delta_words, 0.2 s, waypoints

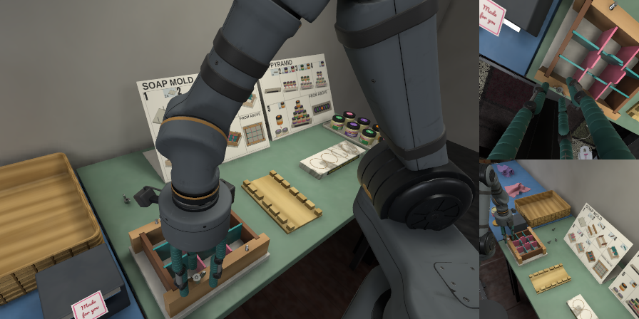R -40 454 278, 0 100 1, -37 -1 93, 44. Base. Camera 539, 5 57 82, 100 -8 0

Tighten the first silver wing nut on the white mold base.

R right 1 up 1 away 1 ccw 37 B500500500
